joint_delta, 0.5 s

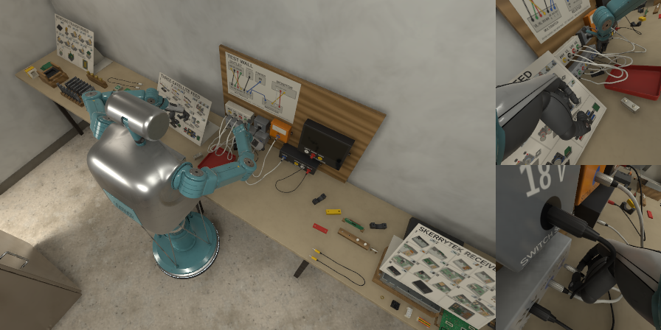R joints 60 18 -72 64 28 -83 145, 600 -195 44, 37 25 -90, 3 -97 -25, 0, tips 19 37 106, 18 58 108, 7 45 63. L joints 54 68 -62 121 74 -49 22, 413 202 184, -14 -23 -96, -84 54 0, 10, tips 17 -29 106, 18 -65 108, 6 -43 74. Torso joints 366. Base. Camera -274 -700 1418, 45 29 -84, 55 -83 1

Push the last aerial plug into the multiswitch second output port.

R511482504460502513483500t501508496i501492496m500500500 L500499500499500500499501t500500500i500500500m500500500
